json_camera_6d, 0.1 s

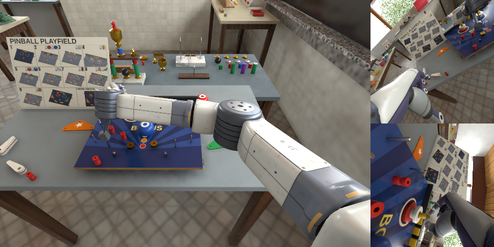R -212 -83 689, 40 -5 91, -87 -34 36, 9, tips 15 30 124, 15 64 126, 7 43 74, -10 41 65, -22 40 58. L -503 138 329, 0 72 69, 12 69 -71, 72, tips 15 13 123, 15 -106 124, 6 -43 75, -10 -40 66, -22 -39 59. Base. Head -13 44. Camera 1334, 0 -72 -70
{"right": {"position": [-0.212, -0.083, 0.689], "rotation": [-0.292, 0.939, 0.183, -0.868, -0.340, 0.362], "gripper": 0.009, "thumb": [0.015, 0.030, 0.124], "index": [0.015, 0.064, 0.126], "middle": [0.007, 0.043, 0.074], "ring": [-0.010, 0.041, 0.065], "little": [-0.022, 0.040, 0.058]}, "left": {"position": [-0.503, 0.138, 0.329], "rotation": [0.993, -0.083, 0.085, 0.119, 0.690, -0.714], "gripper": 0.072, "thumb": [0.015, 0.013, 0.123], "index": [0.015, -0.106, 0.124], "middle": [0.006, -0.043, 0.075], "ring": [-0.010, -0.040, 0.066], "little": [-0.022, -0.039, 0.059]}, "base": [0.000, 0.000, 0.000], "head": [-0.221, 0.769]}

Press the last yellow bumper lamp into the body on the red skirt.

{"right": {"position": [-0.211, -0.084, 0.688], "rotation": [-0.292, 0.939, 0.183, -0.867, -0.340, 0.363], "gripper": 0.009, "thumb": [0.016, 0.030, 0.124], "index": [0.015, 0.064, 0.126], "middle": [0.006, 0.043, 0.073], "ring": [-0.010, 0.041, 0.065], "little": [-0.021, 0.039, 0.059]}, "left": {"position": [-0.503, 0.138, 0.329], "rotation": [0.993, -0.083, 0.086, 0.119, 0.690, -0.714], "gripper": 0.072, "thumb": [0.015, 0.013, 0.123], "index": [0.015, -0.106, 0.124], "middle": [0.006, -0.043, 0.075], "ring": [-0.010, -0.040, 0.066], "little": [-0.021, -0.039, 0.060]}, "base": [0.000, 0.000, 0.000], "head": [-0.221, 0.769]}
